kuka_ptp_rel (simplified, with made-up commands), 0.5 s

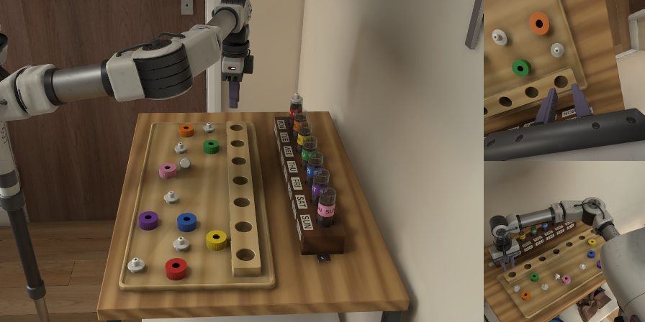R joints -2 103 -91 89 -78 89 -98, 624 406 101, 1 0 -100, -15 99 0, 27. Torso joints 601. Base. Camera 939 -804 696, -20 83 -53, 97 25 2

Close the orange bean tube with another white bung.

PTP_REL {A1 1.21, A2 -1.37, A3 -1.60, A4 11.06, A5 -2.02, A6 -3.66, A7 9.38}
